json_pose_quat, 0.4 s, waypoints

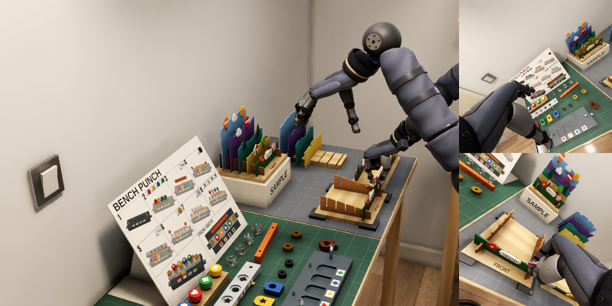R 393 19 81, 2 -1 -100, 100 -1 2, 0, tips 15 35 124, 16 55 126, 7 45 63, -10 42 57, -22 41 51. L 404 459 432, 0 0 -100, -100 0 0, 96, tips 15 12 123, 21 -106 124, 4 -106 125, -13 -107 122, -28 -104 102. Base. Camera 50 1599 929, 42 -80 -43, -89 -45 -4
{"right": {"position": [0.393, 0.019, 0.081], "rotation": [0.011, 0.712, 0.702, 0.003], "gripper": 0.000, "thumb": [0.015, 0.035, 0.124], "index": [0.016, 0.055, 0.126], "middle": [0.007, 0.045, 0.063], "ring": [-0.010, 0.042, 0.057], "little": [-0.022, 0.041, 0.051]}, "left": {"position": [0.404, 0.459, 0.432], "rotation": [0.000, 0.707, -0.707, 0.000], "gripper": 0.096, "thumb": [0.015, 0.012, 0.123], "index": [0.021, -0.106, 0.124], "middle": [0.004, -0.106, 0.125], "ring": [-0.013, -0.107, 0.122], "little": [-0.028, -0.104, 0.102]}, "base": [0.000, 0.000, 0.000]}

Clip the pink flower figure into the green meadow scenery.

{"right": {"position": [0.392, 0.020, 0.080], "rotation": [0.010, 0.711, 0.703, 0.003], "thumb": [0.016, 0.046, 0.121], "index": [0.018, 0.041, 0.121], "ring": [-0.010, 0.042, 0.056], "little": [-0.022, 0.042, 0.050]}}
